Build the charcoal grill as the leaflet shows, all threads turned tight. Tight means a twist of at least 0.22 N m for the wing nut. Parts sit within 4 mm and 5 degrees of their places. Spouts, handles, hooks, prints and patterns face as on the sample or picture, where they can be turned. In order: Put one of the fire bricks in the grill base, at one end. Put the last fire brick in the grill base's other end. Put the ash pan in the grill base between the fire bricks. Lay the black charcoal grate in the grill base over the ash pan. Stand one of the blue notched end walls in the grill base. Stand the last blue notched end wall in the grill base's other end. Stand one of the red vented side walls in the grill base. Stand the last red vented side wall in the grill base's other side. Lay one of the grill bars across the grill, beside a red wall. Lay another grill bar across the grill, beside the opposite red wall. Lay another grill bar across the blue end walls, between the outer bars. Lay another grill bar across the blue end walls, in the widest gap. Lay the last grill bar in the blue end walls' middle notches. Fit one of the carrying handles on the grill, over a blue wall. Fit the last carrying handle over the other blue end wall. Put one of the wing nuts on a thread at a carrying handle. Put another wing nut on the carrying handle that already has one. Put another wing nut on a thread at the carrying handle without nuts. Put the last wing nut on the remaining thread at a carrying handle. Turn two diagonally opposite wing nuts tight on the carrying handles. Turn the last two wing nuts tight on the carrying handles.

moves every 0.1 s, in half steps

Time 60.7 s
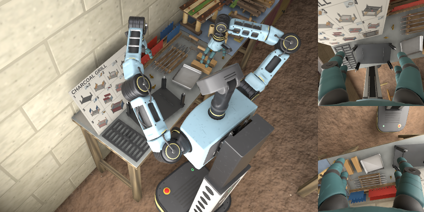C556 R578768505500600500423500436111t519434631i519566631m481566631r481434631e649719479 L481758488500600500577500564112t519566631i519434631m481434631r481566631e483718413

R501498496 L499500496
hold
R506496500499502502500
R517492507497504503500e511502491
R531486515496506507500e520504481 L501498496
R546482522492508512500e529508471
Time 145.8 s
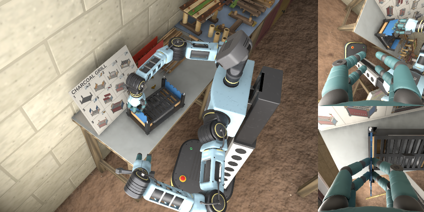C556 R480804445500600499572500569000t519494629i519506630m481506630r481494629e530753504 L492766355507577564509436576020t519518631i519482631m481482631r481518631e555762317

R503568503
R504560501
R504544501
R504530501
R504516501
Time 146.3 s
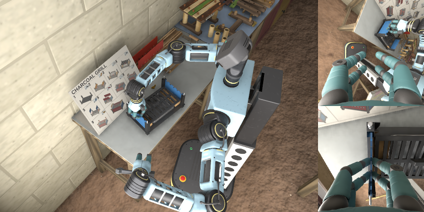C556 R480816445500600499572500569000t519494629i519506630m481506630r481494629e530758504 L492766355507577564509436576020t519518631i519482631m481482631r481518631e555762317

hold
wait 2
R503500503t500513493i500476485m500476485r500522487
Rt500501500i500501500m500501500r500501500
Rt500498500i500502500m500502500r500498500
Rt500496500i500504500m500504500r500496500
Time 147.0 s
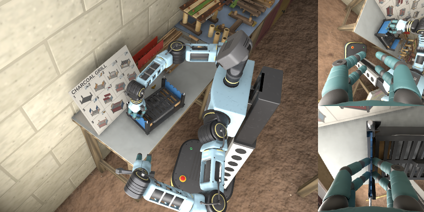C556 R480817445500600499572500569001t519492630i519509631m481509631r481492630e530759504 L492766355507577564509436576020t519518631i519482631m481482631r481518631e555762317

R503502503
Rt500498500r500498500
Rt500499500
Rt500499500i500501500m500502500
R502492499t500498500i500502500m500503500r500498500
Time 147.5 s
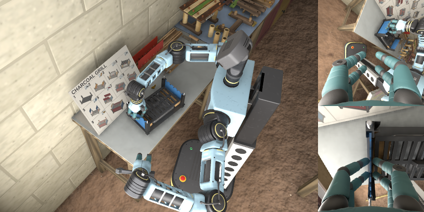C556 R480817445500600499572500569006t519489630i519512630m481511631r481489630e530759504 L492766355507577564509436576020t519518631i519482631m481482631r481518631e555762317

R502480501t500497501r500497501
R503460503i500502500
R504438507t500498501i500502501r500498501
R508428529500508500500t500498501i500502501m500502501r500498501
R512430564500522500500r500498500
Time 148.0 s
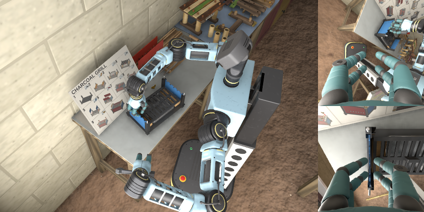C556 R480808447500600499574501568012t519486631i519514631m481514631r481486631e530755505 L492766355507577564509436576020t519518631i519482631m481482631r481518631e555762317

R516446599500534500500
R521466627501542498500t500499500i500501500m500501500r500499500
R522484642501548498500
R524494649501550498500
R524498649501550498500
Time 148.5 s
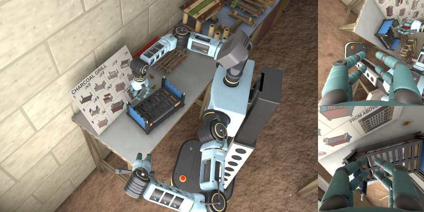C556 R483802471500600499590501544014t519485631i519515631m481515631r481485631e535753525 L492766355507577564509436576020t519518631i519482631m481482631r481518631e555762317

R524500649501550498500
R524502651501550498500
R524502651501552498500
R526502652501552498500
R526502650501550498500
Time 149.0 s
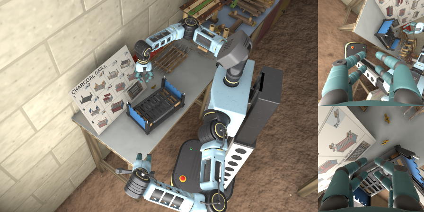C556 R487803500500600499599500512014t519484631i519515631m481515631r481485631e548754544 L492766355507577564509436576020t519518631i519482631m481482631r481518631e555762317

R524502649502550499500
R524502649502550499500
R524500651502550501500
R524500651502550501500
R524500649502550501500
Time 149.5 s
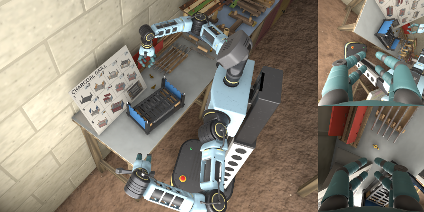C556 R491803529500600499598500479014t519484631i519515631m481515631r481485631e561754555 L492766355507577564509436576020t519518631i519482631m481482631r481518631e555762317

R524502649502550501500
R524502649502550501500
R524504649502550499500
R523510640501548498500
R520520621500542500500
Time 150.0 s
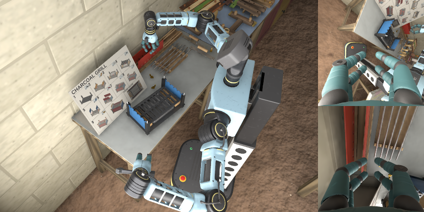C556 R495804557500600499586499448014t519484631i519515631m481515631r481485631e570755560 L492766355507577564509436576020t519518631i519482631m481482631r481518631e555762317

R515528590502530501500
R511532555502518501500
R507526527
hold
R501508502
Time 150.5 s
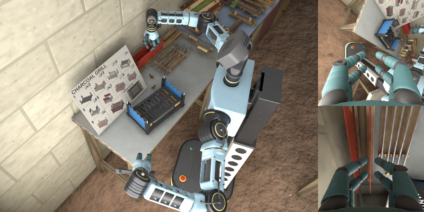C556 R496809566500600500580499439014t519484631i519515631m481515631r481485631e572756561 L492766355507577564509436576020t519518631i519482631m481482631r481518631e555762317

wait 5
R502498499
R501498498
hold
hold
hold
R502508501
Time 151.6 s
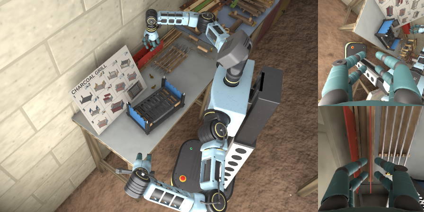C556 R496809566500600500580500439014t519484631i519515631m481515631r481485631e572756561 L492766355507577564509436576020t519518631i519482631m481482631r481518631e555762317

R502516501
R500528500500502500500
R500536500
R501542498
R502544499
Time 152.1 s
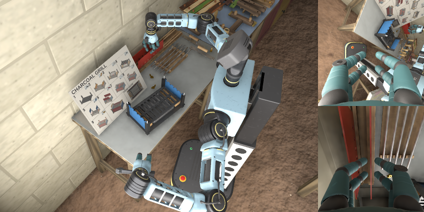C556 R495815565500600500579500439014t519484631i519515631m481515631r481485631e572758560 L492766355507577564509436576020t519518631i519482631m481482631r481518631e555762317

R502538499
R504530501
R502518501
hold
hold
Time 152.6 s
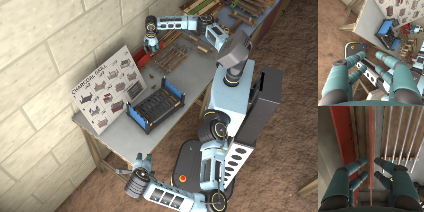C556 R495820565500600500579500439014t519484631i519515631m481515631r481485631e572760560 L492766355507577564509436576020t519518631i519482631m481482631r481518631e555762317

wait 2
Rt500505500i500495500m500495500r500505500
hold
Rt500506500i500495500m500495500r500505500
Rt500506500i500495500m500495500r500505500
Rt500506500i500495500m500495500r500505500
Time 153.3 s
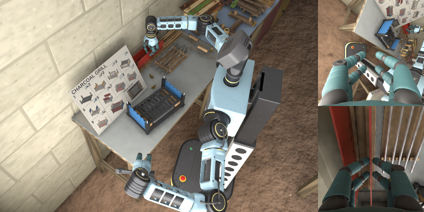C556 R495820565500600500579500439002t519491631i519510631m481510631r481490631e572760560 L492766355507577564509436576020t519518631i519482631m481482631r481518631e555762317

Rt500505500i500495500m500495500r500505500
R504492501t500506497i500491496m500491496r500508496
R504480501t500517489i500474484m500474484r500524485
R502458501t500527481i500462469m500462469r500537470
R502428499t500529479i500459464m500460465r500539466
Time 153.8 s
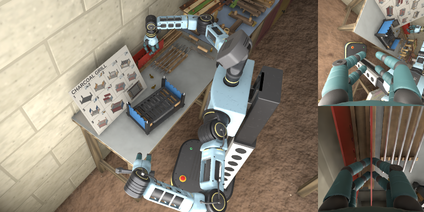C556 R495818566500600500579500439000t519494630i519507631m481507631r481494630e572760560 L492766356507577564509436576020t519518631i519482631m481482631r481518631e555762317

R502398499t500528480i500460465
R503370497r500538467
R505356485e497450497
R509356461502502501500e497448497
R515376427
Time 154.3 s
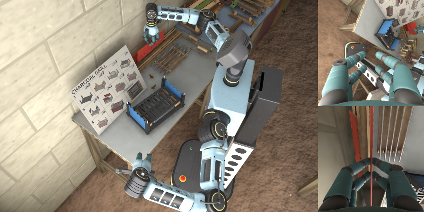C556 R496796564500600500579500439000t519495630i519507631m481506631r481494630e572752561 L492766356507577564509436576020t519518631i519482631m481482631r481518631e555762317

R521410394501504498500
R527444368501506498500
R531472353501506498500
R533488347501506498500
R534494343501506498500
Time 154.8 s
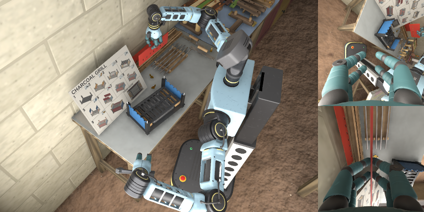C556 R500785541500600502577501436000t519495630i519507631m481506631r481494630e572749560 L492766355507577564509436576020t519518631i519482631m481482631r481518631e555762317

R532496343499506498500
R532496343499506498500
R533496341499506498500e446490471
R535496341499506498500e436488462
R535496341499506498500e430484454
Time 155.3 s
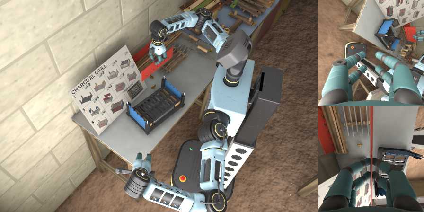C556 R506784511501600502574501433000t519495630i519507631m481506631r481494630e563747556 L492766355507577564509436576020t519518631i519482631m481482631r481518631e555762317

R534498343501508498500e426482447
R534498343
R534498343501508498500
R534496343
R534496343499506498500
